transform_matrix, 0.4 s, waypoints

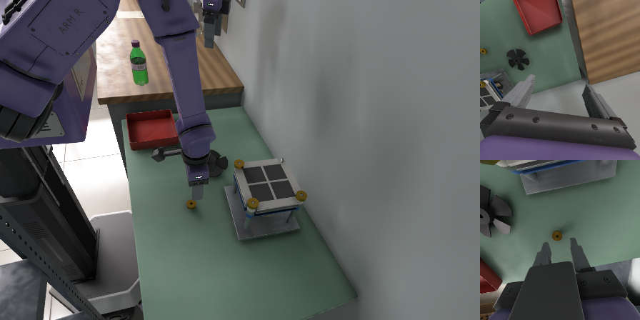R 363 -203 97, 1 0 -100, 0 -100 0, 40. L 480 200 347, 0 0 -100, 42 91 0, 94. Base. Camera 288 -655 696, 27 64 -71, 96 -27 13
right matrix: 1.000 0.002 0.008 0.363 0.002 -1.000 -0.005 -0.203 0.008 0.005 -1.000 0.097; gripper: 0.040
left matrix: -0.906 0.424 0.003 0.480 0.424 0.906 -0.001 0.200 -0.003 0.001 -1.000 0.347; gripper: 0.094
base: 0.000 0.000 0.000

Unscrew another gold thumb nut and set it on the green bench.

right matrix: 0.534 -0.846 0.002 0.395 -0.846 -0.534 -0.006 -0.231 0.006 0.001 -1.000 0.151
left matrix: -0.906 0.424 0.004 0.480 0.424 0.906 -0.001 0.200 -0.004 0.001 -1.000 0.347
